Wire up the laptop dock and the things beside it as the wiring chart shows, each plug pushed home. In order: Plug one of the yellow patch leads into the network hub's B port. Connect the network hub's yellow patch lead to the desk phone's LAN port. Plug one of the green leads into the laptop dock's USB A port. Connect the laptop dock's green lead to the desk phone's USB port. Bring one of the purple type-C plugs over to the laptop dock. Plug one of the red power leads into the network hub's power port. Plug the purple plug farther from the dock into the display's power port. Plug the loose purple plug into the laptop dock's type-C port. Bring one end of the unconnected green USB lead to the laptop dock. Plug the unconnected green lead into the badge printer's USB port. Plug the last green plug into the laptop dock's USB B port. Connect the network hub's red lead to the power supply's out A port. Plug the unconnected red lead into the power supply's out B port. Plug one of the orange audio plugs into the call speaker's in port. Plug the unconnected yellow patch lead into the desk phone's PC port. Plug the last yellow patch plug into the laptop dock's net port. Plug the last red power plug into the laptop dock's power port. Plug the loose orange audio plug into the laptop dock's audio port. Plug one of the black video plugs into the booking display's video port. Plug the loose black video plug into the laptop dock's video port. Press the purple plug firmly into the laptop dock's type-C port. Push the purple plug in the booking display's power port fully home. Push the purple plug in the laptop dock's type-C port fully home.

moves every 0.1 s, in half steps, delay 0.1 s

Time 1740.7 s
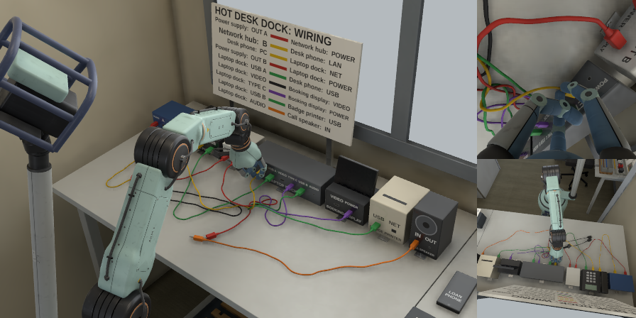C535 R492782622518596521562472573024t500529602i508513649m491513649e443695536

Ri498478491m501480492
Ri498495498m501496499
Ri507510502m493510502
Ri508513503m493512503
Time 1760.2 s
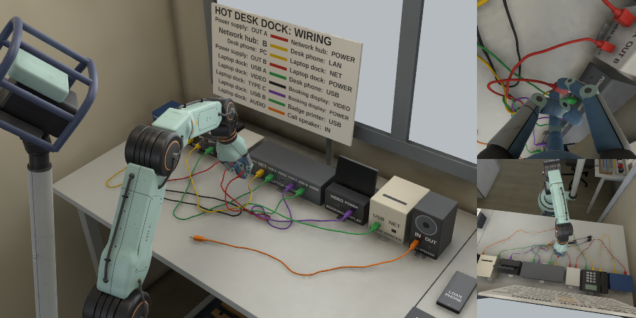C535 R484775619517598514575478563019t500529602i512503647m489502647e440691533

R530496508502482499500
R526496505499484498500
R516496504499490498500
hold
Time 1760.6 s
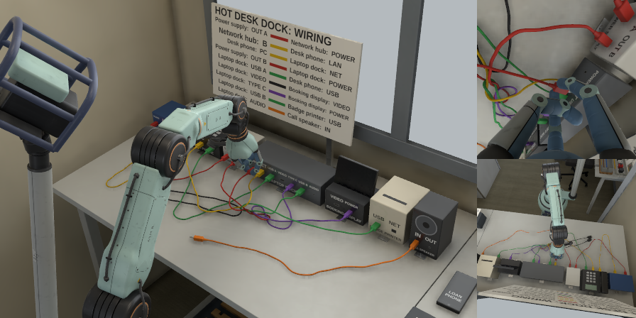C535 R490774621515597517565477573019t500528602i512503647m489502647e442693535

hold
hold
hold
R493506504502498499500
R486512508502498496500
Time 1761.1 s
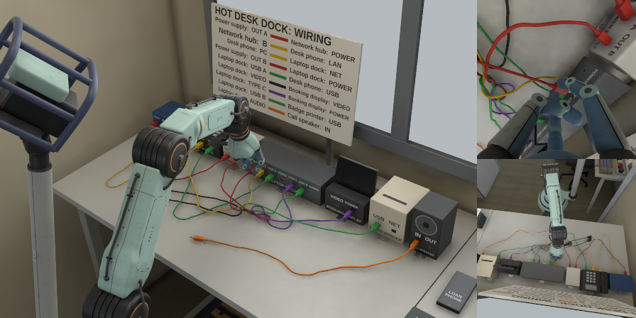C535 R491774621515597517564477574019t500529602i512503647m489502647e443694535

R481514511503498494500
R478516513503498494500
R481518516503498494500
R485518518503498494500
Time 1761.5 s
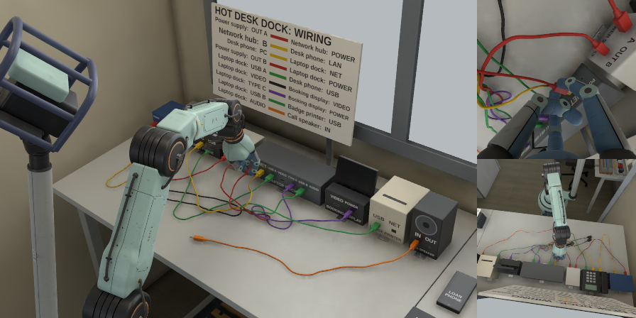C535 R487777623518596519562473574018t500528602i512503647m489502647e441693535

R490518519
R493518520502500496500
R499516519
R502512515
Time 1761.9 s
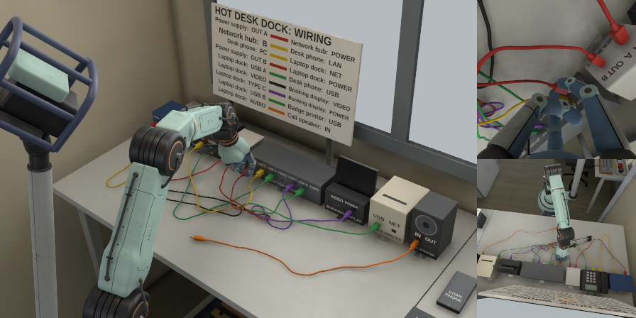C535 R485781628522595521560470574019t500529602i512503647m489502647e440694538

hold
hold
hold
hold
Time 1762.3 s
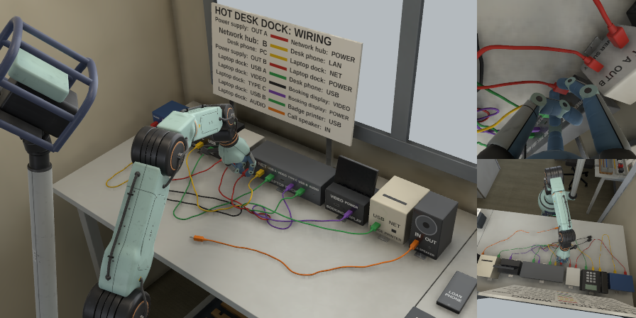C535 R485782630522595521560469574019t500529602i512503647m489502647e441696540

hold
hold
R502500503
R503498505
R505498504
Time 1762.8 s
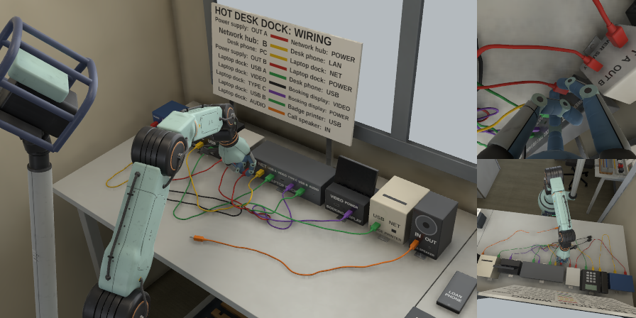C535 R486782630522595522560469574019t500529602i512503647m489502647e441696540

R504500502
R502500503
R503500505
R505500504
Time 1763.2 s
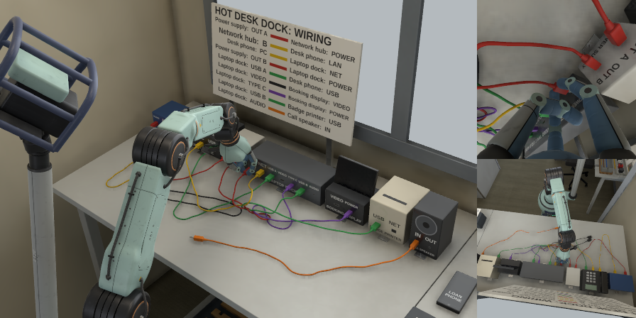C535 R486782631522595522560469574019t500529602i512503647m489502647e441697540

R505500504
R503500505
hold
R502500503
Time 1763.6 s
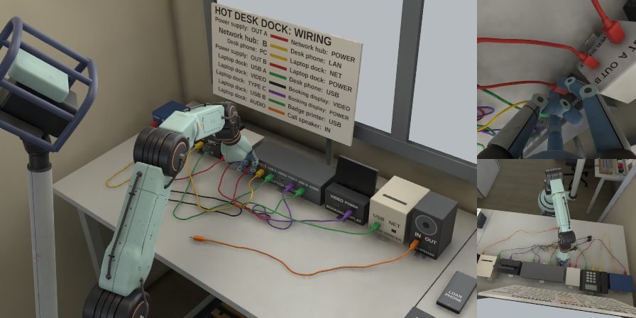C535 R487782632522595521560469574018t500529602i512502647m489502647e442698541

hold
hold
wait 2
R503500501507500508500
R504500500511500515500
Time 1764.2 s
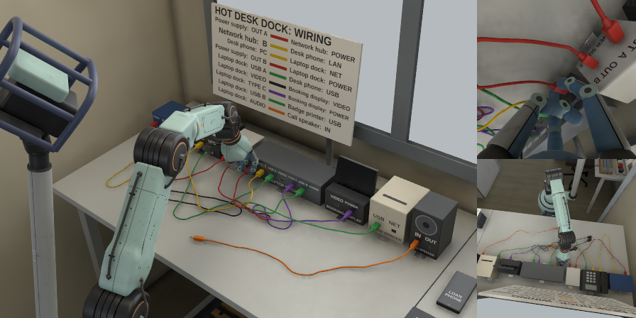C535 R487782632522595522560469574018t500529602i512502647m489501647e442698541

R506500499514500515500
R504502500512500512500
R500500500500500500500
R499500503490500487500
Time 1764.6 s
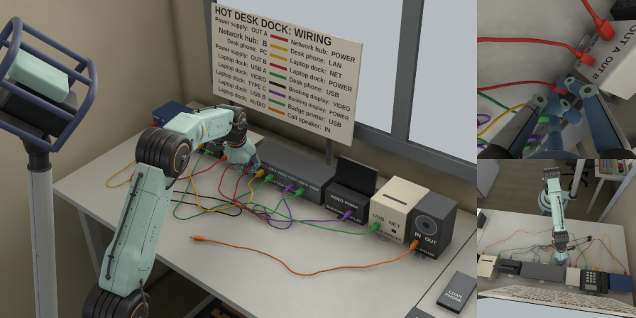C535 R488782632513595529563469571018t500529602i512501647m489501647e443697539

R499500505484500481500
R496500505482500478500
R499500505482500478500
R499500505484500481500
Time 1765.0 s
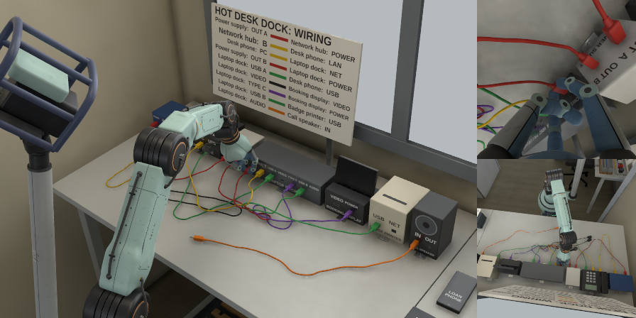C535 R487782632526595518558469575018t500529602i512501647m489501647e441698542

R501500502497500495500
R504500500512500512500
R505500497518500519500
R506500499518500519500
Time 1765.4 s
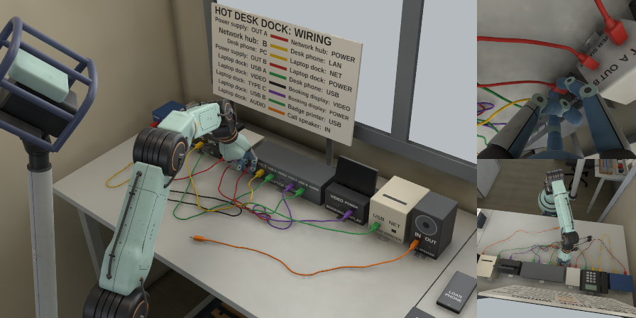C535 R487782632526595519559469575018t500528602i512501647m489500647e441699543

R506500499518500519500
R506500499516500519500
R503500501505500504500
R500500504491500489500
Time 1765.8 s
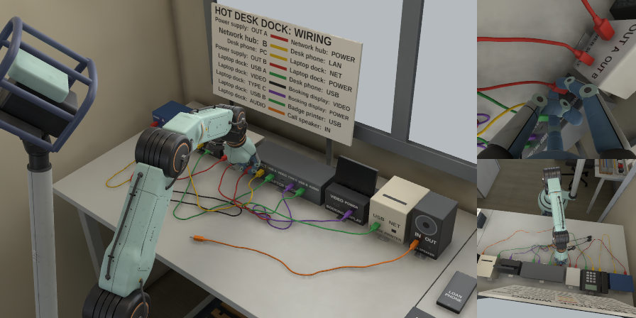C535 R488782632514594530563468571018t500529602i512501647m489500647e443697539

R499500505484500481500
R499500505482500478500
R498500504482500478500
R499500505484500481500
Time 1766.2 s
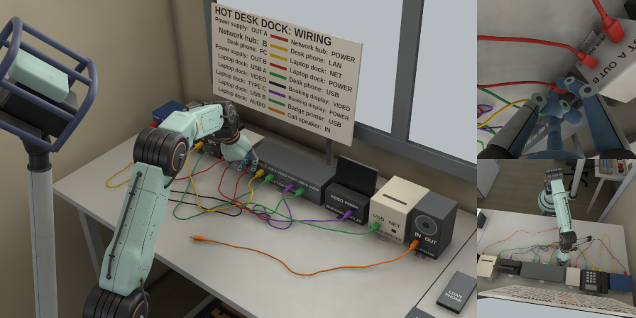C535 R488782632527594519558468575018t500529602i512501647m489500646e441698542

R500500504497500495500
R503502501509500508500
R505500497513500514500
R504500500510500513500
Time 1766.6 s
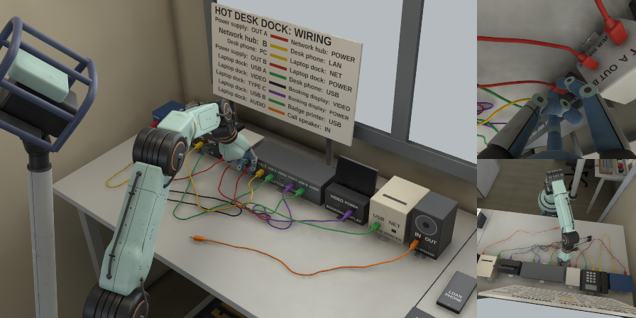C535 R488782632528594519558468575018t500529602i512501647m489500646e440699543

R503500501507500508500
hold
hold
hold
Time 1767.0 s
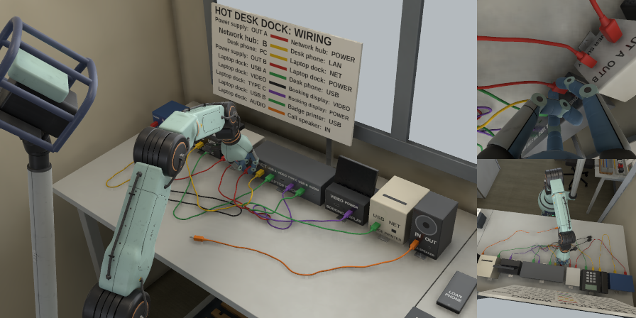C535 R488782632523595523559468574018t500529602i512501647m489500646e441698541

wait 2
R503500501507500508500
R504500500513500514500
R506500499514500515500
R506502499510500513500
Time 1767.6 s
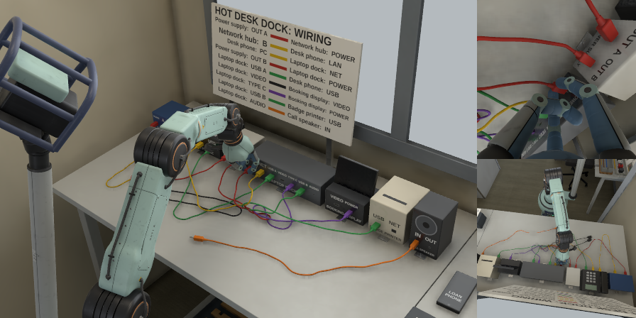C535 R488782632519594527561467572018t500528602i512501647m489500646e442697540

R503500501500498500500
R500500504490498487500
R499500505484500481500
R499500505482500478500
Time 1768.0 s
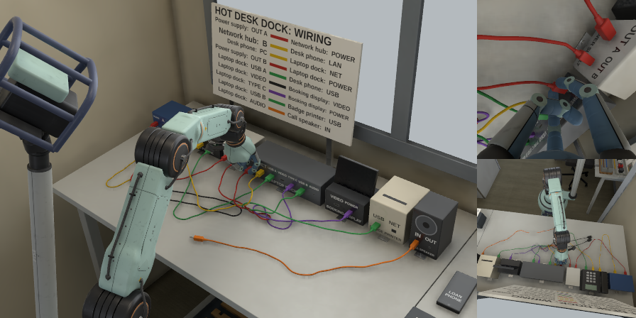C535 R488782632518595527560468573018t500529602i512500647m489500646e443697540

R499502505482500478500
R499500505484500481500
R500500504497500495500
R504500500512500512500
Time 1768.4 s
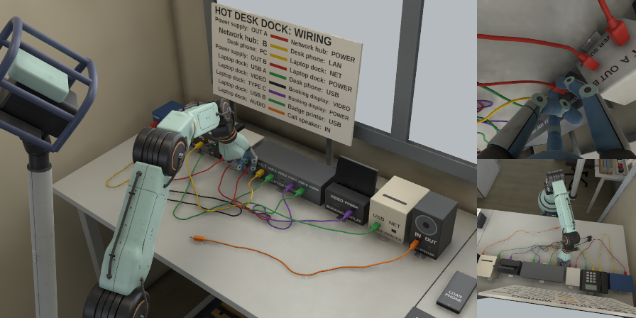C535 R488782632531594515555469577018t500528602i512500647m489500646e440700544

R508500498517500520500
R506500499518500522500
R506500499519500521500
R506500499517500518500
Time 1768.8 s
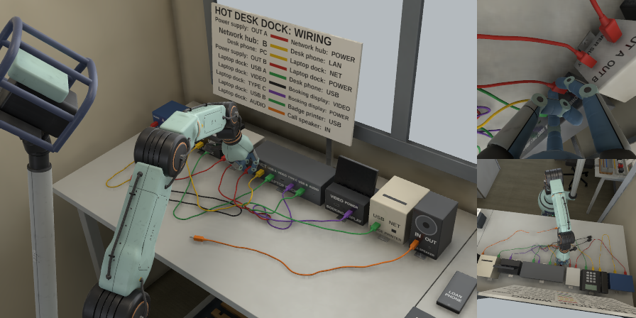C535 R488782632520595525559468574018t500529602i512500647m489499646e442698541

R504502502502500503500
R500500504488500488500
R499500505484500481500
R499500505483500480500
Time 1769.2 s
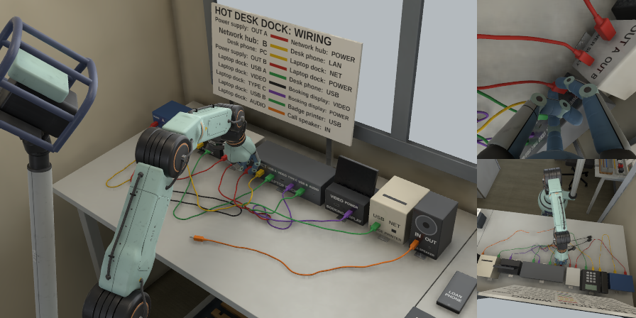C535 R488782632517595527560468573018t500529602i512500647m489499646e443697540

R499502505482500478500
R499502505485502479500
R502500503497502495500
R505500501508500509500
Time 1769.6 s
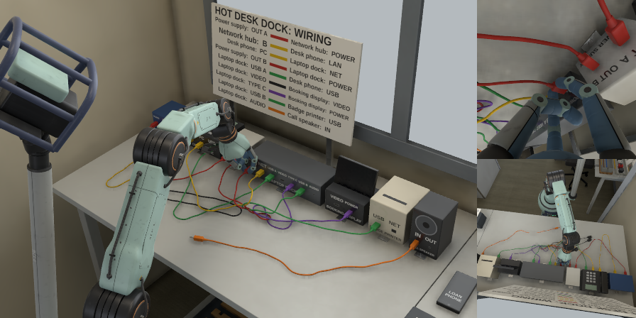C535 R488782633532594515556469577018t500528602i512500647m489499646e440700544

R506500499513500514500
R504500500512500512500
R503500501507500508500
hold
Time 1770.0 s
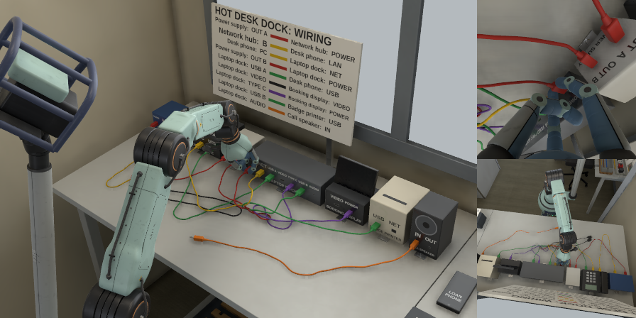C535 R488782633524595522558468575018t500529602i512500647m489499646e441698542

hold
hold
hold
hold
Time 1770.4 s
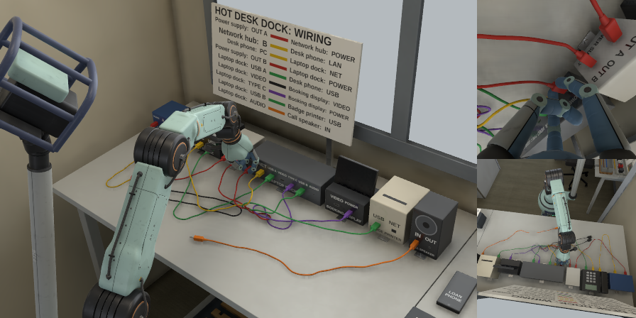C535 R488782633523595522559468574018t500528602i512500647m489499646e442698542

hold
R503502501506500506500
R504502500509500511500
R505500501512500512500
R505500501511500510500
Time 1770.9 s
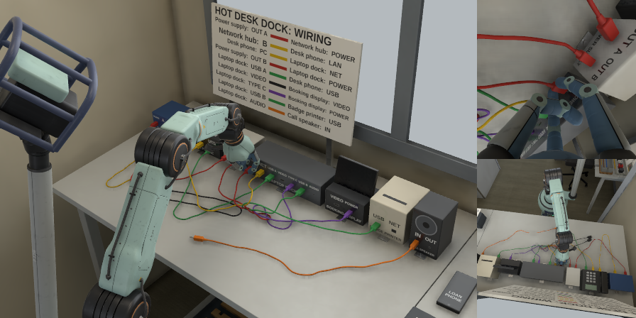C535 R488782632518595526560468573018t500529602i512500647m489499646e442697541

R504500502500500500500
R500502504491500489500
R499502505488500484500
R499502505486500485500
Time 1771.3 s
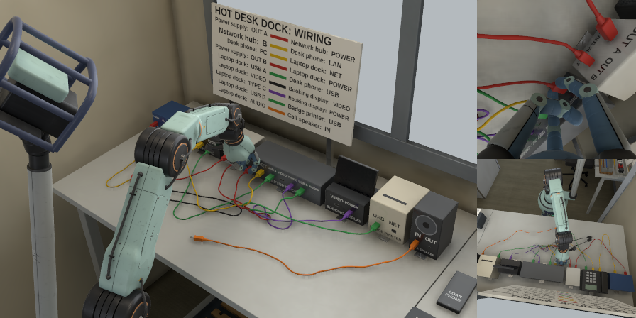C535 R488782633521595525560468574018t500528602i512500647m489499646e442697540

R500502507486500485500
R501502506488500484500
R502502503497500495500
R504502500507500508500
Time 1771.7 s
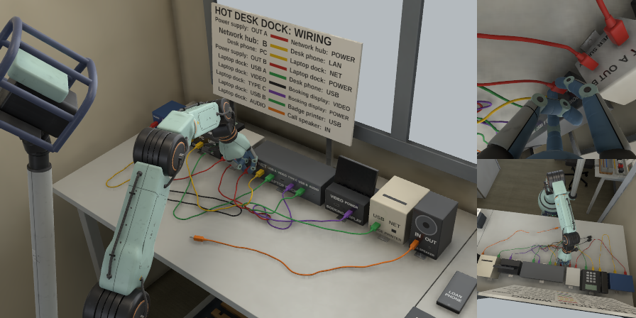C535 R488782633530594517556468577018t500529602i512500646m489498646e441700544

R506500499512500512500
R505500501509500511500
hold
hold
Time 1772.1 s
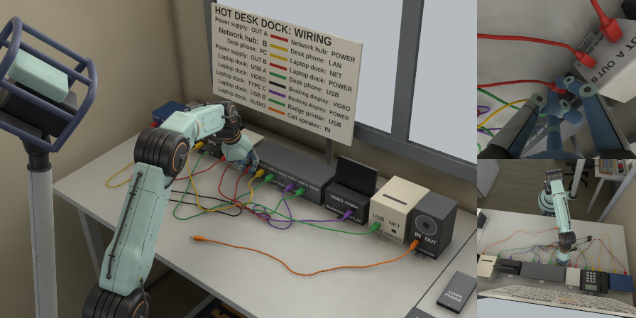C535 R488782633523595522559468575018t500529602i512499646m489498646e442698542

hold
hold
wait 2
R501502502
R500502500
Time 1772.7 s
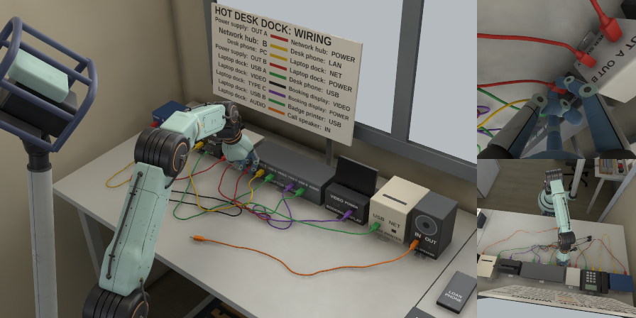C535 R488782633523595522559468575018t500529602i512499646m489498646e442698542

hold
R500500500
hold
hold
hold
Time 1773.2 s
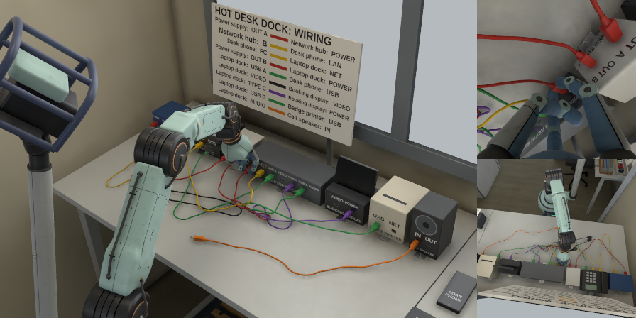C535 R488782633523595522559468574018t500529602i512500647m489499646e442698542

hold
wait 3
R499500498
hold
hold
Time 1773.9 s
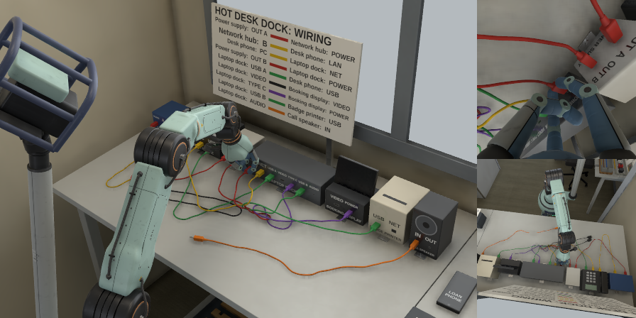C535 R488782632523595522559468574018t500529602i512500647m489499646e442698541

hold
Ri510506500m489507500
Ri511506499m489506499
Ri511506498m489506498
Ri506505500m493506500
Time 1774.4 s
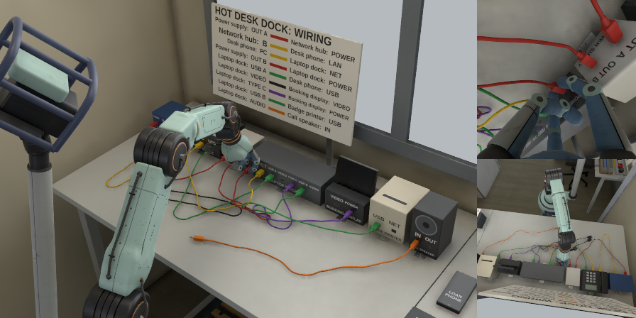C535 R488782632523595523559468574025t500528602i517504646m484503645e442698541

Ri498503501m500504501
Ri495502502m504503502
Ri495501501
Rm504501501
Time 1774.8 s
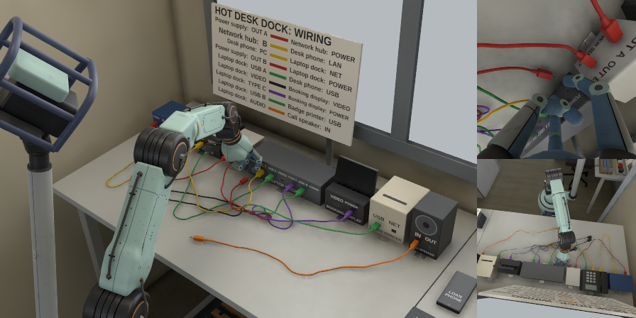C535 R488782632523595522559468574032t500529602i520508646m480509646e442698541

Ri498501500
hold
hold
R497500495501500502500
R492498491499500503500
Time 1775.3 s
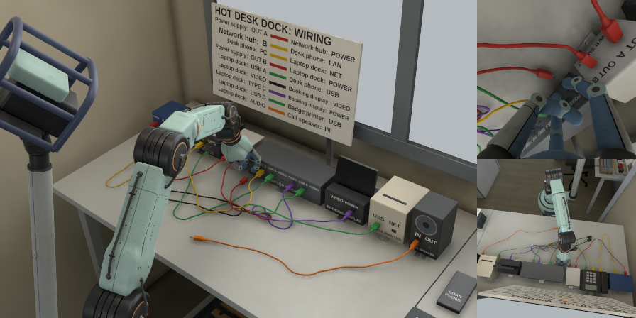C535 R488782632523595522559468574029t500529602i517510647m483510647e442698541

R488496488498498504500
R485498486499498505500
R485498483499498505500
R486498485497498506500
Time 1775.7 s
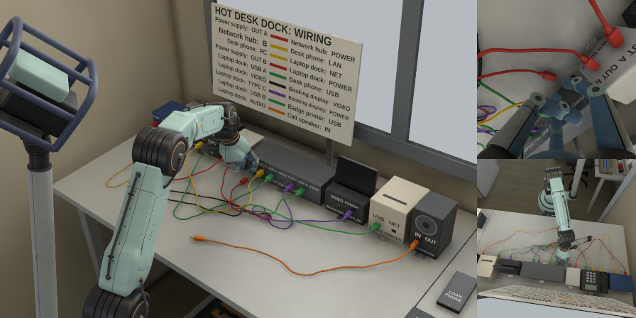C535 R485782630520595522559470575028t500529602i517510647m483509647e441696539

R485502483497498506500
R485506483496500505500
R486508485496500505500
R487512486
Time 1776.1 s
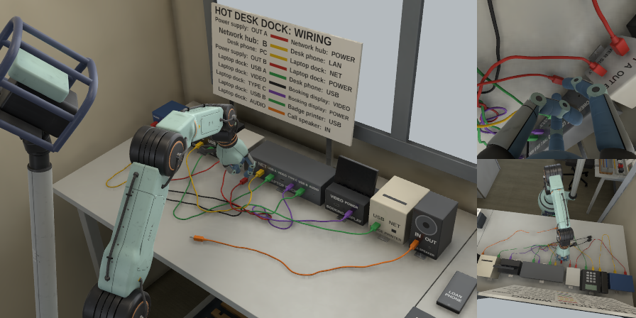C535 R482782626516597520559474576028t500529602i517510647m483509647e440694537

R488516488498498501500
R491520492498500501500
R495520496
R496520498498502501500
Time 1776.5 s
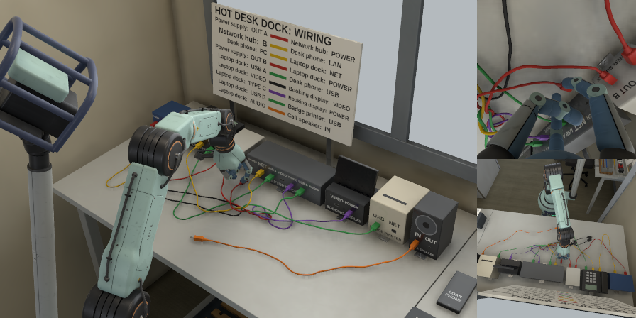C535 R479785624514597519559476577028t500529602i517510647m483509647e440694537

R497516499
R498514501500502500500
R499508503500504500500
R496504505500504500500
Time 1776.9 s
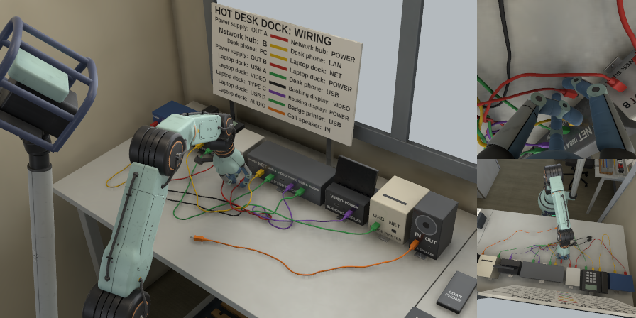C535 R479789623514597518561477576028t500529602i517510647m483509647e440694538

R494500506500504500500
R492500507500506500500
R492500507
R494500506500504500500
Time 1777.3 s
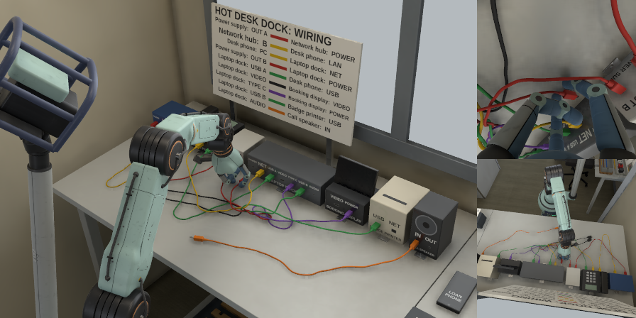C535 R478789624515597517563477574028t500528602i517510647m483509647e440695539

R497500502
hold
R503496498
R509492495
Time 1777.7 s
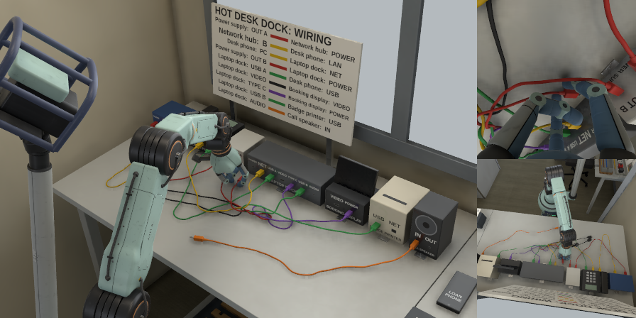C535 R477789625515597517565477573028t500529602i516510647m483510647e440695539

R511486498
R510484501
R505490501
R503496501
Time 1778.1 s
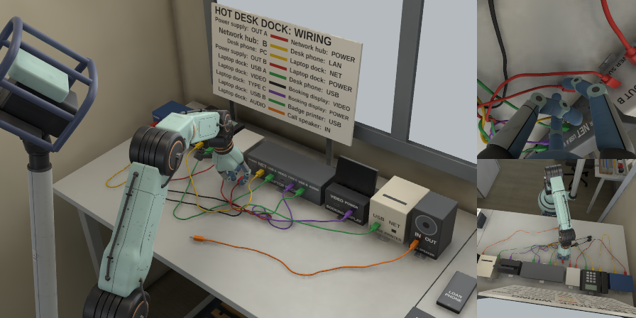C535 R479787625515597517565477573028t500528602i516510647m483510647e440695538

hold
hold
hold
hold
R501500502500496500500
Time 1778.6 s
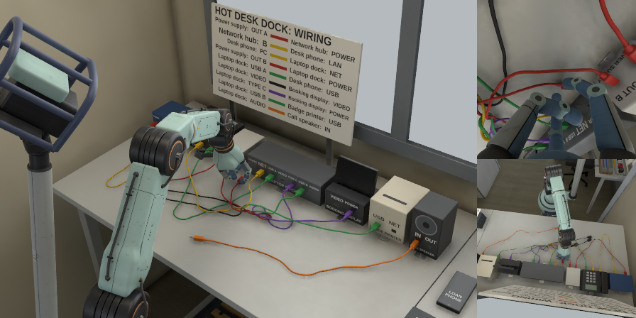C535 R479786625515597517565477573028t500528602i516510647m483510647e440695538

R502502503500490500500
R506504506500486500500
R506504506500484500500
R504504507500484500500
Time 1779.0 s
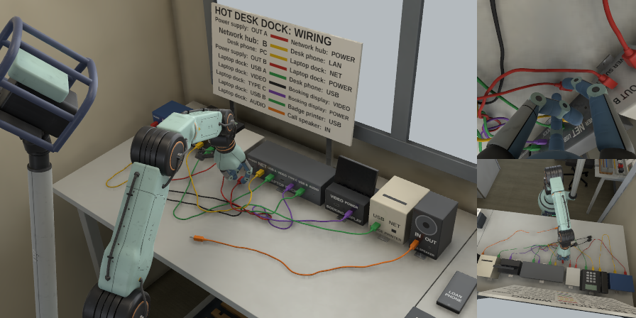C535 R480787626514597518559477578028t500529602i516510647m483510647e441695539

R504504507500484500500
R504504507500486500500
R503502505500488500500
hold
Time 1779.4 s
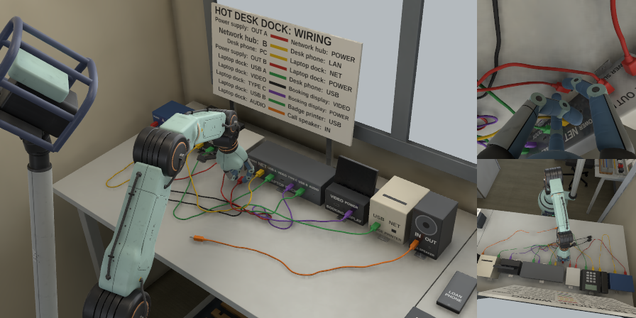C535 R481788627511597520549477584028t500528602i516510647m483510647e442697540

hold
hold
R501504502500498500500
R501506502
R500508500
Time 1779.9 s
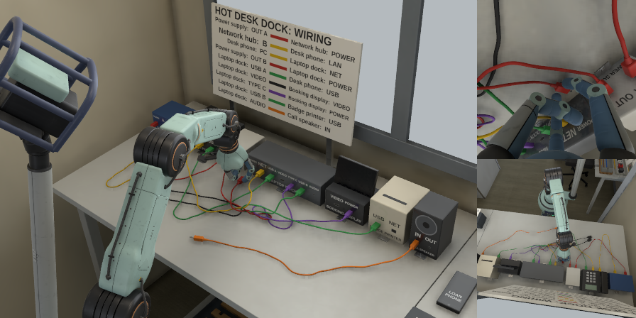C535 R481788628511597520547477585028t500529602i516510647m483510647e442697540

R499510498
R500510500
R500510500
R500500500
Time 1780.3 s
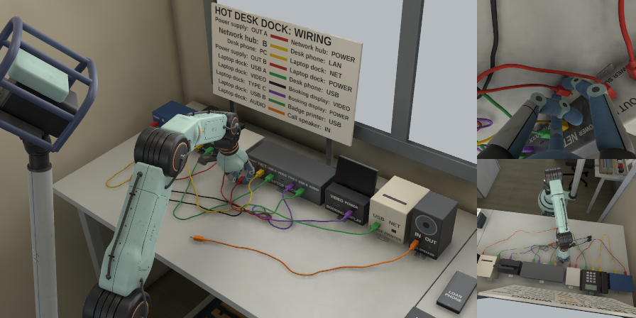C535 R481789628511597520547477585028t500529602i516510647m483509647e442697541

hold
hold
hold
hold
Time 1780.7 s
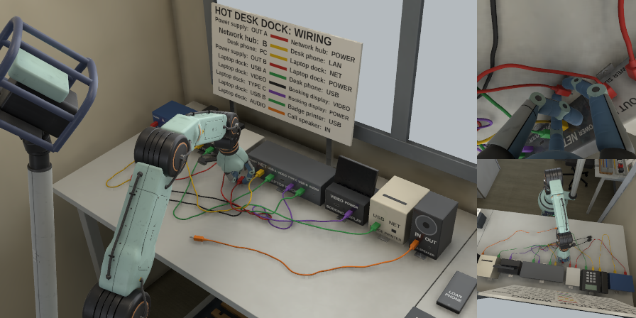C535 R481789628511597520547477585028t500529602i516510647m484510647e442697541

hold
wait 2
R500498500
hold
hold
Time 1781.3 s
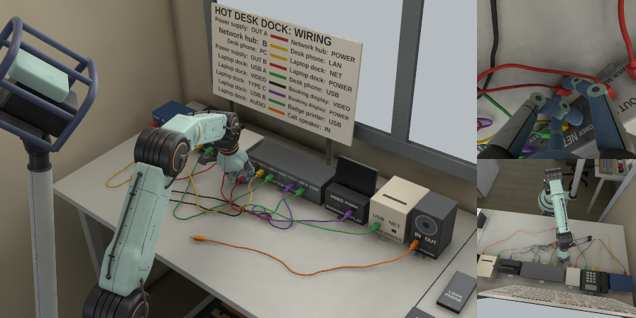C535 R481789628511597520547477585028t500529602i516510647m484510647e442697541

hold
hold
Ri492495500m508495500
hold
hold
